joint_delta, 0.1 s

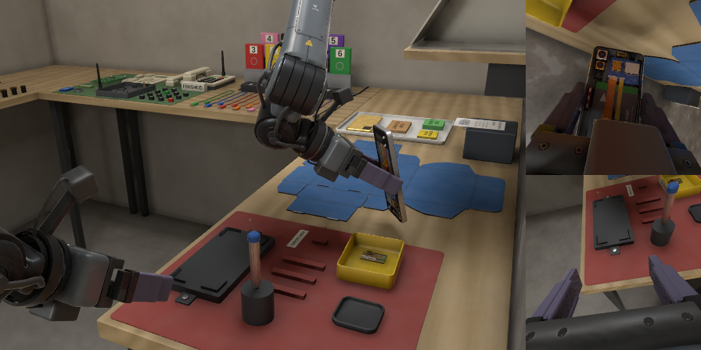R joints -11 40 -13 86 -72 7 168, 272 -216 103, 0 82 -57, 100 0 -1, 90. L joints 58 14 -125 79 -67 -82 31, 469 212 101, 76 42 -50, -52 85 -7, 76. Torso joints 707. Base. Camera 641 -583 426, -42 83 -37, 89 45 -2

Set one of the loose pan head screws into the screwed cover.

R501500500500500500500500 L525522517566481561481490 B500500500
